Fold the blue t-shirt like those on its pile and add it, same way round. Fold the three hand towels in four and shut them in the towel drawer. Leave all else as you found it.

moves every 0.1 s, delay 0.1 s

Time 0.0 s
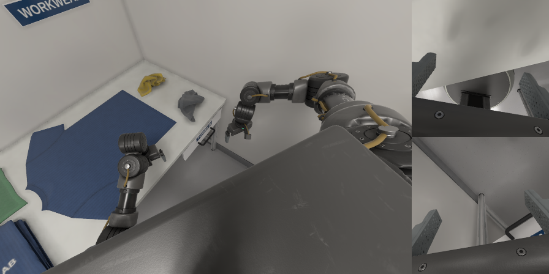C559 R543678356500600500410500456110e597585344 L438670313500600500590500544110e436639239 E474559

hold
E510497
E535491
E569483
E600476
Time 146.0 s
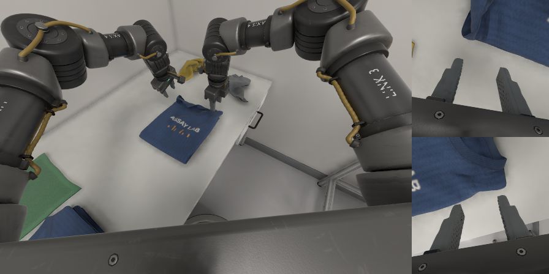C555 R513620376503599513554487583045e557527333 L457620400498593538446531422045e427538324 E495555

hold
hold
R499500500
hold
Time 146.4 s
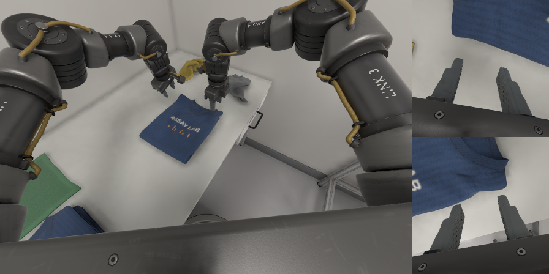C555 R513620376503599513554487583045e557527334 L457620400498593538446531422045e427538324 E495555

L500500500
hold
hold
hold
R491500486 L492500488498500499500
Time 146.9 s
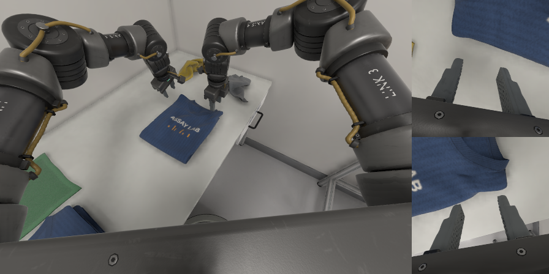C555 R513620376503599514554487583045e557527334 L457620400498593538446531422045e427538324 E495555

R481500472500500500503 L484500476496500499503
R473500463 L478500468495500499500
R472500463499500499505 L479500467495500499500
R475501466 L481501470495500499500e468492490
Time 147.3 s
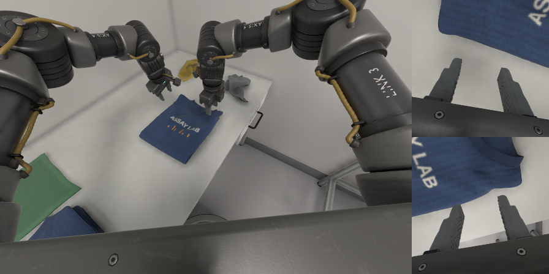C555 R506620367503599514554487583050e554527333 L452620392499594533446528420048e415535322 E495555

R477502467 L482502471495500498503e470492490
R478502468 L483502472495501499500
R478501468499500500503 L483501472495500499500
R477501469 L483501472495500499500
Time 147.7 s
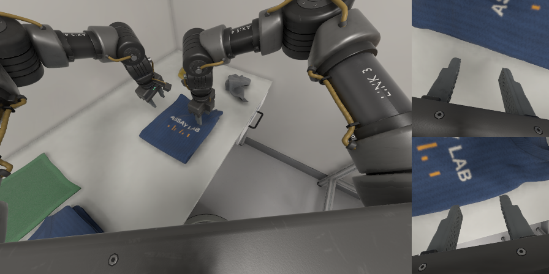C555 R497620354504599513554487583053e548526332 L445620381501596528446524419051e404532318 E495555

R479502471 L483502473495500499503
R480503472499500499500 L485503475495501499500
R481503473499500499503 L486503476495501499500
R481503473e477499493 L486502477495500498500
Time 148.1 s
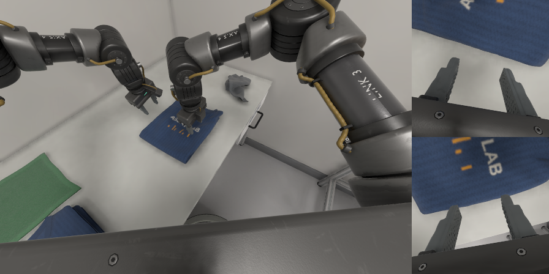C555 R490621345504599512554488584053e543527331 L440621372502597523446520418054e398532316 E495555

R481504474 L486503476495500498500
R481506474 L487505476495500499500
R482509474499500500500 L487508476495500499500
R482512475498500499500 L487512477495500499500
